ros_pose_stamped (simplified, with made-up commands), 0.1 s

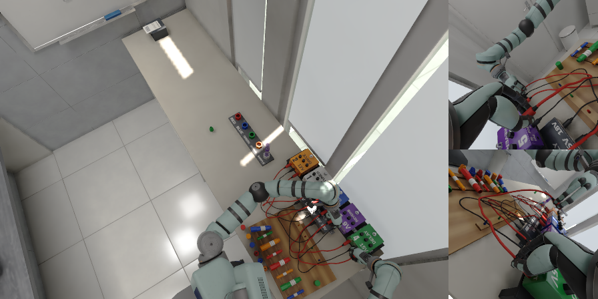R 632 -120 97, -1 0 -100, -3 100 0, 2, tips 19 34 104, 19 46 106, 5 50 106. L 611 50 196, 0 1 -100, -4 100 1, 9, tips 12 -27 104, 19 -48 105, 4 -49 106. Base. Camera 178 14 1509, 15 40 -90, 86 -50 -8
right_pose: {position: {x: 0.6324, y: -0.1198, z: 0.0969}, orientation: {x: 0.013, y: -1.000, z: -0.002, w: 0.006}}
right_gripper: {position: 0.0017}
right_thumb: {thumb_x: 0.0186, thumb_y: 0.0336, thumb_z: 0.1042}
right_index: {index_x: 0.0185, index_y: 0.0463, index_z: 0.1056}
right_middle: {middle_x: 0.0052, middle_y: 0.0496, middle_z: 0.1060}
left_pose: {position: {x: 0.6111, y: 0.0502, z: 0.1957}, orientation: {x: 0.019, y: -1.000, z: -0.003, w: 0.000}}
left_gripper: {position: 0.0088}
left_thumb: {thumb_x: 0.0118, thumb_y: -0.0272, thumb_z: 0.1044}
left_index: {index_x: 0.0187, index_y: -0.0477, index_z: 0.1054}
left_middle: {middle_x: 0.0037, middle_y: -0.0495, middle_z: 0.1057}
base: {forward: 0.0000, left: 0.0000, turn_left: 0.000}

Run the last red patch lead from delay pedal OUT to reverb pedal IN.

right_pose: {position: {x: 0.6438, y: -0.1210, z: 0.0967}, orientation: {x: 0.008, y: -1.000, z: -0.002, w: 0.000}}
right_gripper: {position: 0.0000}
right_thumb: {thumb_x: 0.0187, thumb_y: 0.0694, thumb_z: 0.0817}
right_index: {index_x: 0.0153, index_y: 0.0208, index_z: 0.0912}
right_middle: {middle_x: 0.0042, middle_y: 0.0346, middle_z: 0.0985}
left_pose: {position: {x: 0.6114, y: 0.0499, z: 0.1955}, orientation: {x: 0.019, y: -1.000, z: -0.003, w: 0.001}}
left_gripper: {position: 0.0000}
left_thumb: {thumb_x: 0.0147, thumb_y: -0.0452, thumb_z: 0.0984}
left_index: {index_x: 0.0170, index_y: -0.0361, index_z: 0.1005}
left_middle: {middle_x: 0.0037, middle_y: -0.0435, middle_z: 0.1036}
base: {forward: -0.0001, left: 0.0000, turn_left: 0.000}
